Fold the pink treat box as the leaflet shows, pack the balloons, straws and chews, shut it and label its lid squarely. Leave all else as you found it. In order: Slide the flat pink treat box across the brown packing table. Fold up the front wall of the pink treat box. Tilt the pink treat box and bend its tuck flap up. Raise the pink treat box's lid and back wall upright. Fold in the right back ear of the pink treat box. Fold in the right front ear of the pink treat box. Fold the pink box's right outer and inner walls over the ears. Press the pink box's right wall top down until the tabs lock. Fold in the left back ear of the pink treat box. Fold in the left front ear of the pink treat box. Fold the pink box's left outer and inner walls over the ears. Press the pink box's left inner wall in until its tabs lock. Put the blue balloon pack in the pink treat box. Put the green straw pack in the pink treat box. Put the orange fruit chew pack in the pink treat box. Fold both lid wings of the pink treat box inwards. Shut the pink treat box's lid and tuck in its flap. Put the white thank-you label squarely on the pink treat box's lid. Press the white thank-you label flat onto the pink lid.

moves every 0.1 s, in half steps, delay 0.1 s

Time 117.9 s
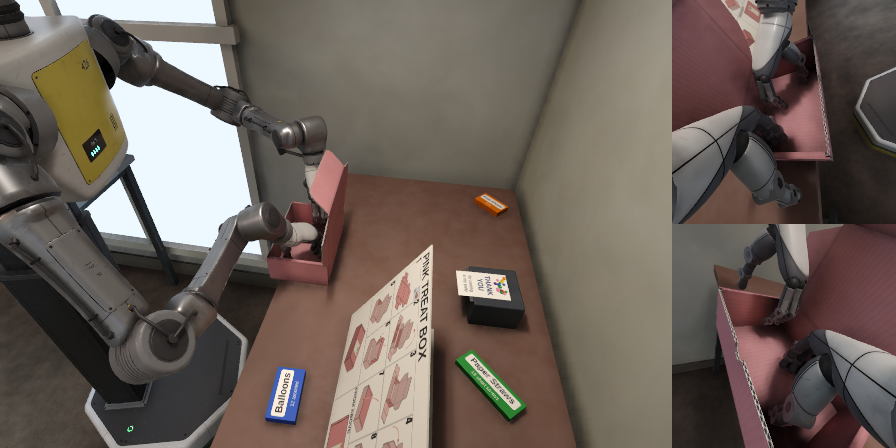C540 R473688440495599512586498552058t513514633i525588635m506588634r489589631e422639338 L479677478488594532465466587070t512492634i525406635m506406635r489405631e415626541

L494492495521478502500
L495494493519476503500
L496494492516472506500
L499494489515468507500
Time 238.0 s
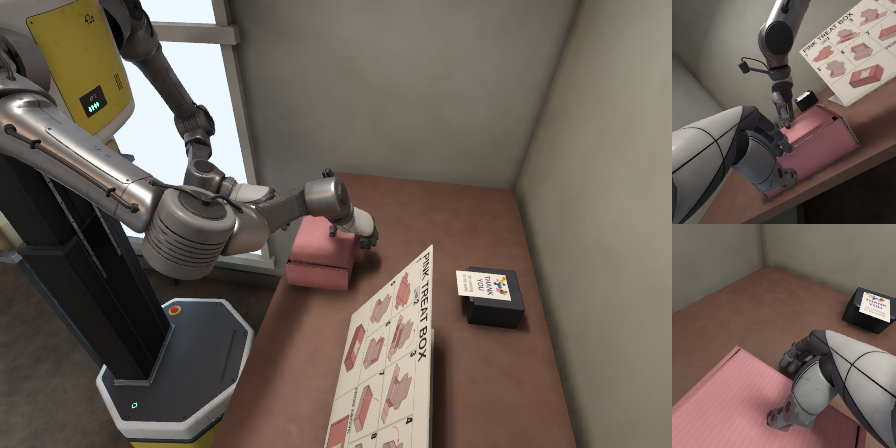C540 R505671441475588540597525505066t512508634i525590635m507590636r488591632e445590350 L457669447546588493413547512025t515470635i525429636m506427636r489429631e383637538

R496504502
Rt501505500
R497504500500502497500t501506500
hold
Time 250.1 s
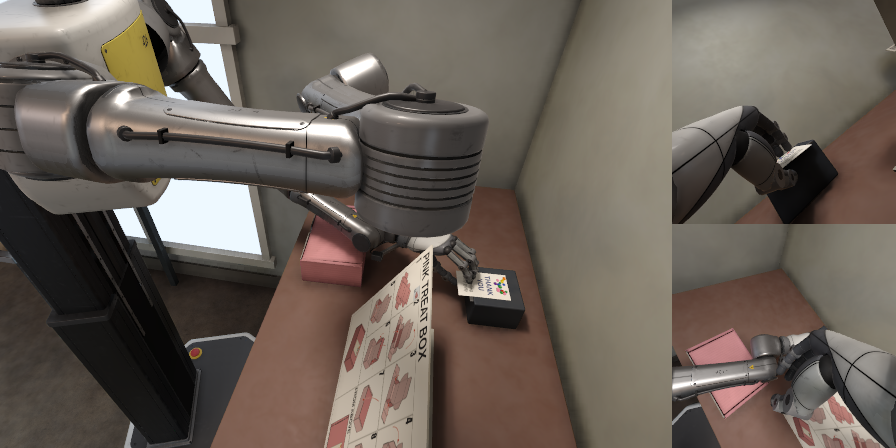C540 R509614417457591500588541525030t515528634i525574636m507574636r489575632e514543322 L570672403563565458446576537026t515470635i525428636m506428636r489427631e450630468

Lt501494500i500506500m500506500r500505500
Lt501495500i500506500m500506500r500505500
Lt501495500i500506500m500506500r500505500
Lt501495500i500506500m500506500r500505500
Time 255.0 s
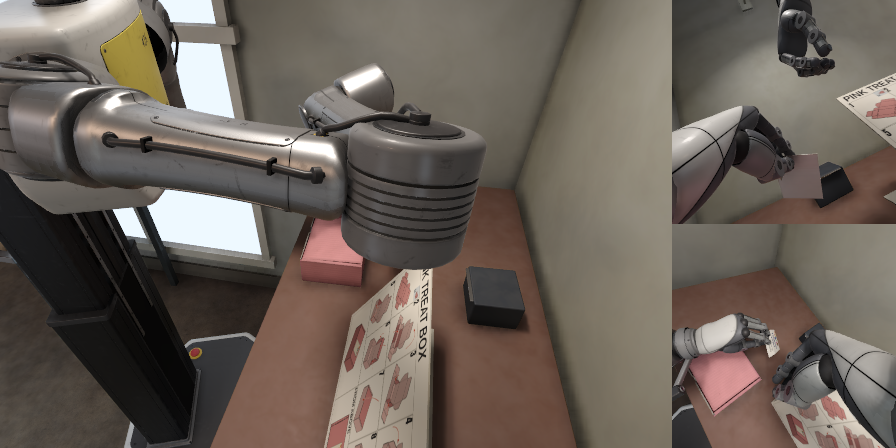C540 R513620410462592503590537525000t517542635i525556636m506556636r489557632e511550313 L523645434568557453441580511000t518455633i525444635m506444635r489449631e388642482

R523592517515508476500t501508497i499495497m500497498e489594501 L416504531480488502500t495490496
R516588519515508476500t501509496i499494497 L414506530480488502500t495490496r500499500
R508582522515506476500t501512495i499493497m500496498 L413506529479486500500t495490496
R498578524514506478500t501510497m500497499 L413506526479486500500t494490496
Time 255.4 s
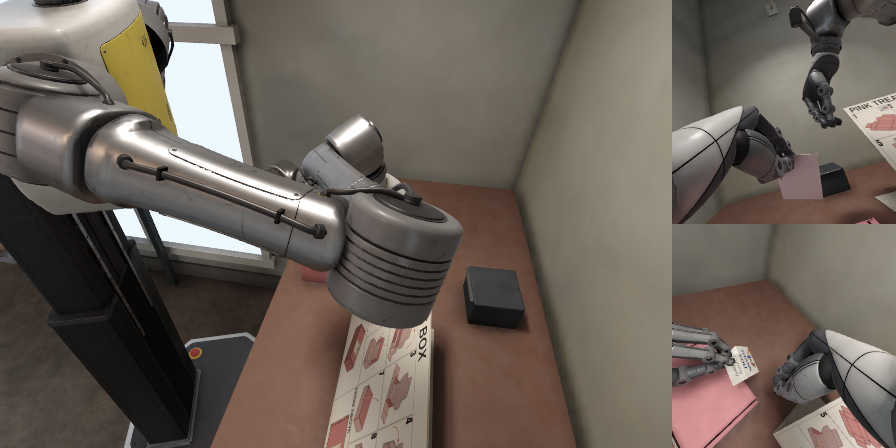C540 R518638414477596514595519523000t518545634i525555635m507554635r489555631e508569313 L506645441571551452440579494000t518455633i525444635m506444635r489449630e368638479

R493572523512508479500t500503499i499497499m500499500 L421506522480488502500t494490496
R492566522511506481500t500502499e474580515 L451504514t494490496
R493558520509506484500e476568516 Lt494490496
R497542516506504490500e482546511 Lt494490496
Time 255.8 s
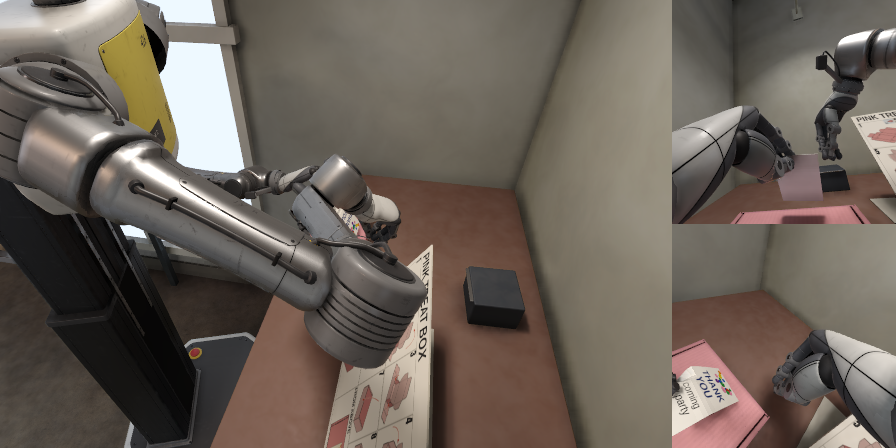C540 R518652419491597523598504520000t518545634i525555636m507554635r489555631e503585316 L493646444575546452440578482000t518455633i525444635m506444635r489449630e356634478

R498522509505502494500 Lt496494498i499504498m500502499r500499501
R497506503i500498499 Lt496494498
Lt496494498
Lt496494498
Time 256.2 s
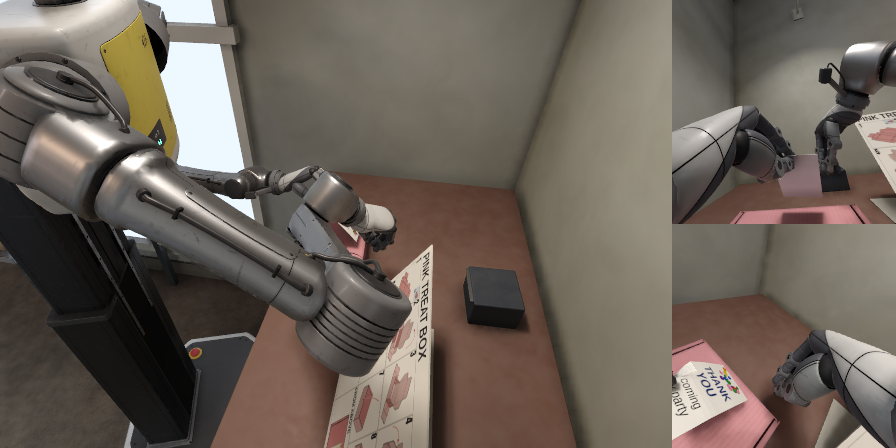C540 R518657421495597525598500519000t518545634i525555635m507554635r489555631e502589317 L494646444574546452440578482000t518455633i525444635m506444635r489448631e357634478

Lt496494498r500501500
Lt496494498
Lt496494498
Ri499497499 L498500499t496494498
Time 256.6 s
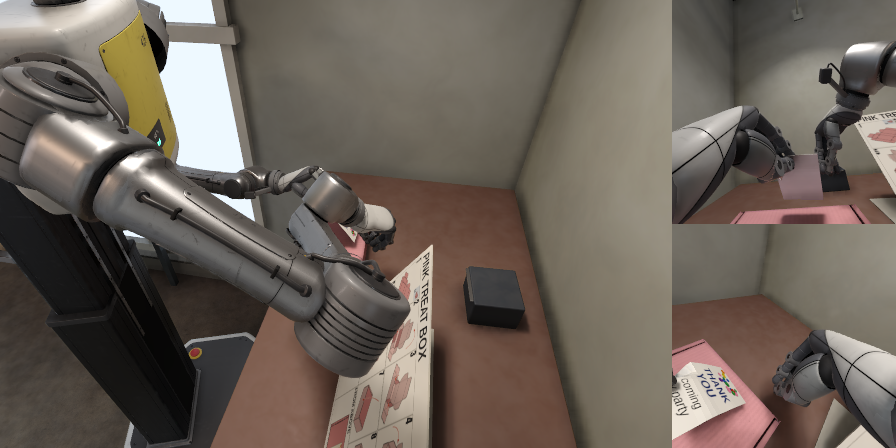C540 R518657421495597525598500519000t518545634i525556635m507554635r489555631e502589317 L494646444574546452440578482000t518455633i525444635m506444635r489448631e357634478

R498498499t500504499 L498500499t496494498r500501500
Rt500504499 Lt496494498
R498498499t500504499 Lt496494498
Rt500504499 Lt496494498
Rt500504499 Lt496494498
Rt500504499 L500510503497494500500t496494498
L502526504493486499500t496494498
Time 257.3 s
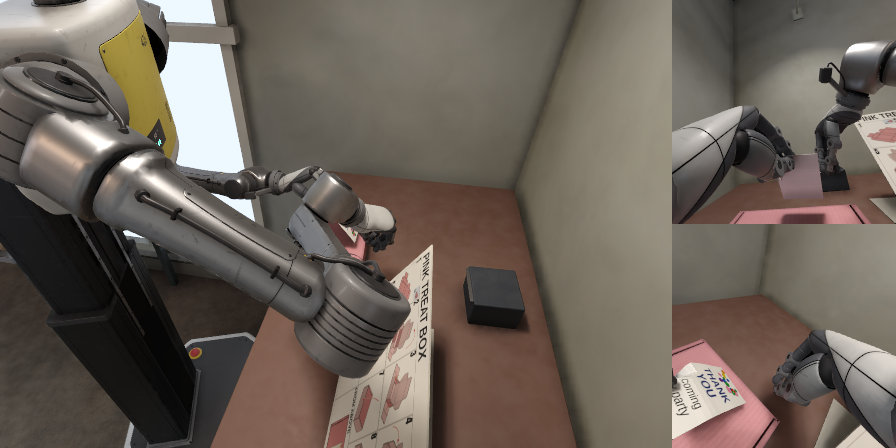C540 R518657421495597525598500519000t518545634i525556635m507554635r489555631e502589317 L494646444574546452440578482000t518455634i525443635m506444635r489449631e357634477

L499536504493484499500t496494498
L490534502t496494498
L482530503t496494498
L478530505t496494498
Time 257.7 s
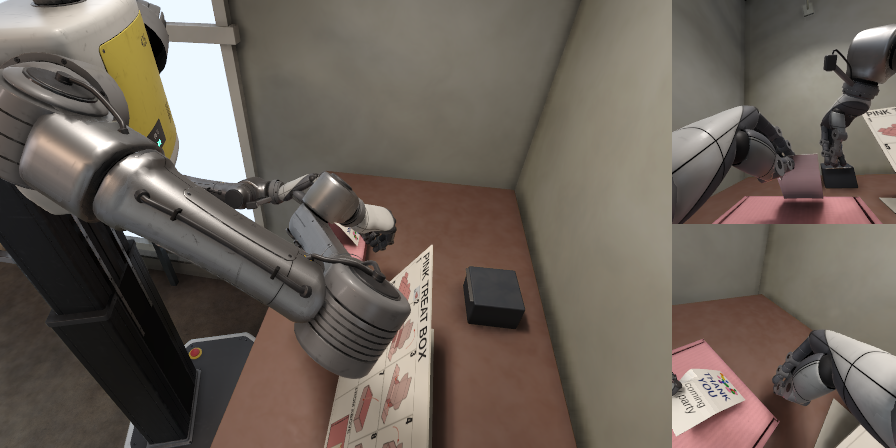C540 R518657421495597526598500519000t518545634i525556635m507554635r489555631e502589317 L494653445578544456442577474000t518455634i525443635m506444635r489449631e355634472

L479530506t496494498
L481532504t496494498
L487524500t496494498
L493512499t496494498
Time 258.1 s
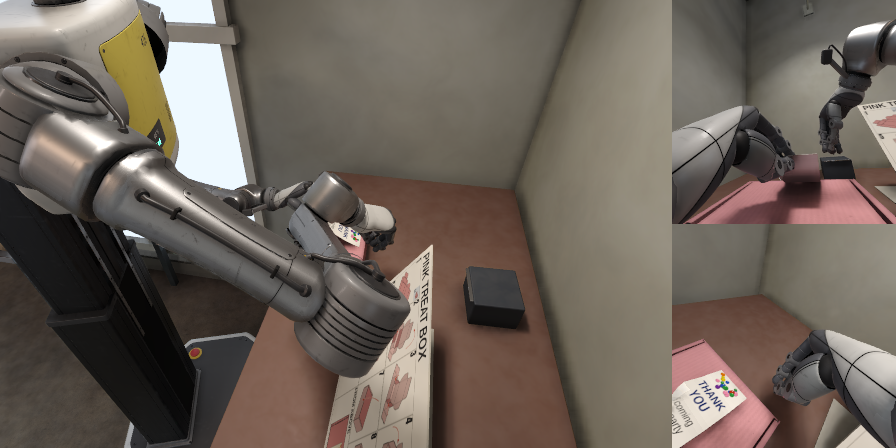C540 R518657421495597525598500519000t518545634i525556635m507554635r489555631e502589317 L490660446578544456442577474000t518455634i525443635m506444635r489449631e354633475

Lt496494498
Lt496494498
Lt496494498
L497502500t496494498
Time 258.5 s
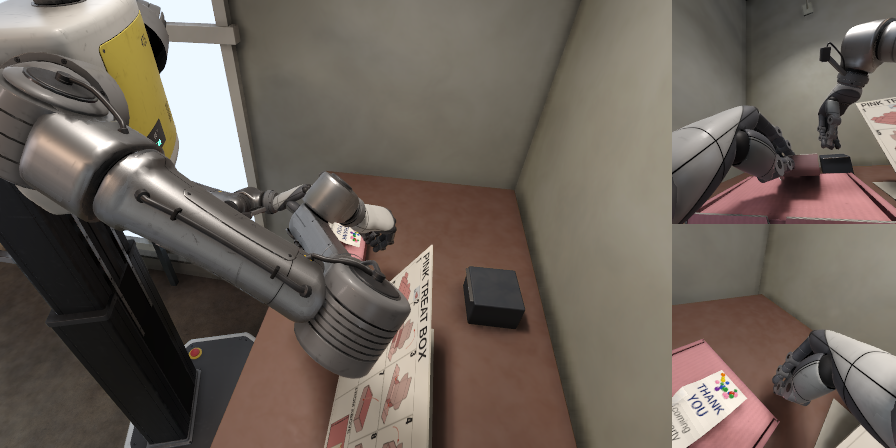C540 R518657421495597525598500519000t518545634i525556635m507554635r489555631e502589317 L489661446578544456442577474000t518455634i525443635m506444635r489449631e354633475

L492508501t496494498
L489512501t496494498
L487514502t496494498
L490510502t496494498
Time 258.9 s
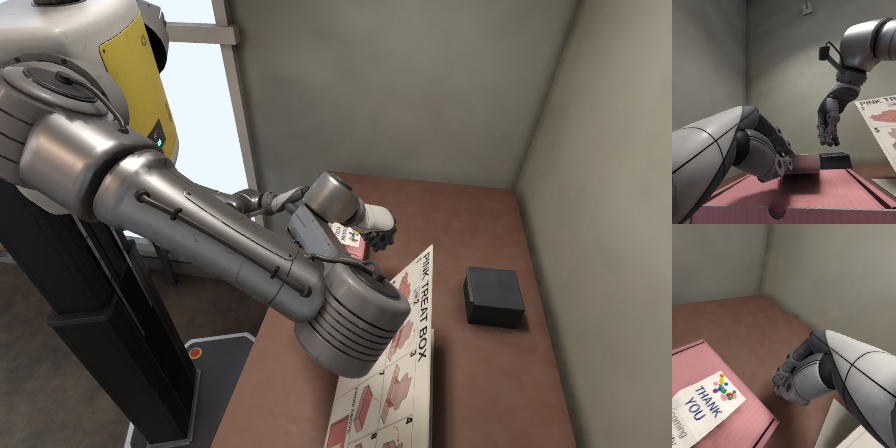C540 R518657421495597525598500519000t518545634i525556635m507554635r489555631e502589317 L488663446578544456442577474000t518455634i525443635m506444635r489449631e354633477

Lt496494498
Lt496494498
Lt496494498
Lt496494498
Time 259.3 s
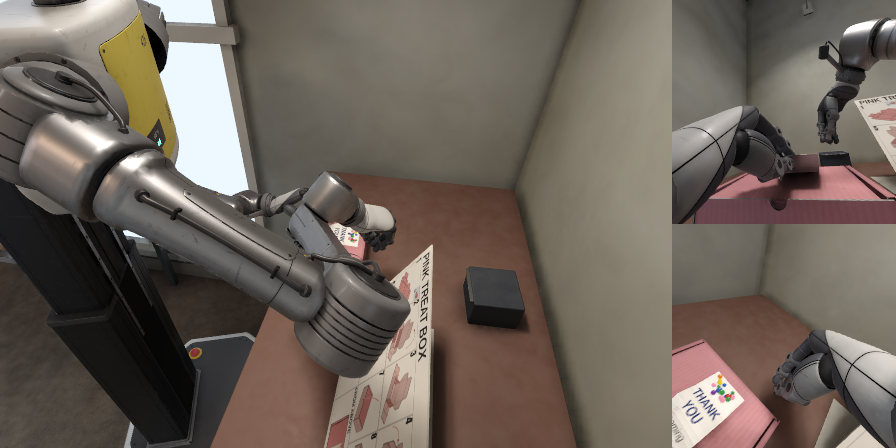C540 R518657421495597525598500519000t518545634i525556635m507554635r489555631e502589317 L487664447578544456442577474000t518455634i525443635m506444635r489449631e354633477

R488504514500496494500t500502499i499498499m500501500r500501500 Lt496487495i499508498m500504498r500501499
R473510538500488487500t499498500i500503500m500505500r500505500 Lt497483492i498510496m500506497
R463516553501484483500t499493500i501510501m500508500r500508500e497532544 Lt497482492r500502499
R459516557501482480500t499492500i501510501m500509500r500508500e497530550 Lt497482493i497511496r500501500
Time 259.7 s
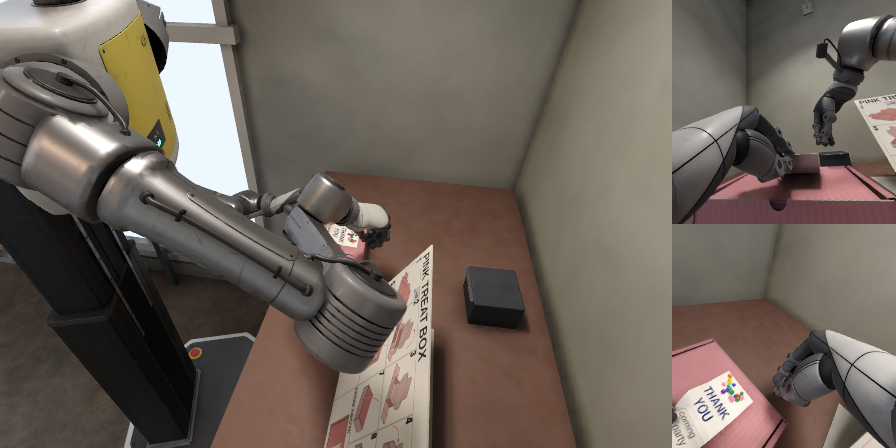C540 R514659427500597526597493525000t517542634i525559636m507559635r489560631e501593322 L487664447578544456442577474000t518454633i525444635m507444635r489451630e354633477

R459516557501480480500i500505500 Lt496483493
R459518557500480482500 Lt496483493
R462520551501482483500 Lt496483493i498511495
R466522547501484483500e489526543 Lt496483493
